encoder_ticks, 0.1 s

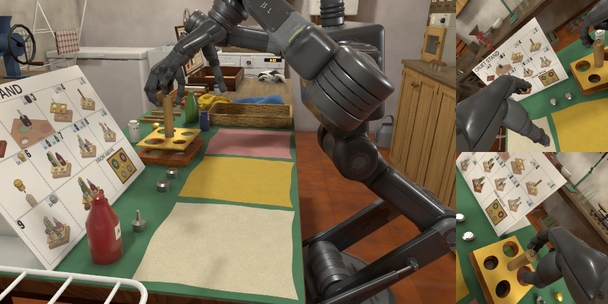R joints 107 16 -85 101 65 -77 69, 507 67 155, 1 5 -100, 94 34 3, 44, tips 15 18 124, 24 77 126, 7 77 125, -10 41 66, -21 40 59. L joints 99 72 -53 127 83 -98 51, 415 295 236, 0 0 -100, -100 0 0, 96, tips 15 12 123, 21 -106 124, 4 -106 125, -13 -107 122, -28 -104 102. Torso joints 193. Base. Camera 365 1066 385, -2 -93 -36, -100 3 0
3268,2230,1077,3198,2786,1167,2835,44,15,18,124,24,77,126,7,77,125,-10,41,66,-21,40,59,3176,2866,1443,3492,2988,934,2629,96,15,12,123,21,-106,124,4,-106,125,-13,-107,122,-28,-104,102,193,0,0,2048

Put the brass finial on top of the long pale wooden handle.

3282,2227,1091,3190,2805,1155,2824,44,15,18,124,23,77,126,7,77,125,-10,41,66,-21,39,60,3176,2866,1443,3492,2988,934,2629,96,15,12,123,21,-106,124,4,-106,125,-13,-107,122,-28,-104,102,193,0,0,2048
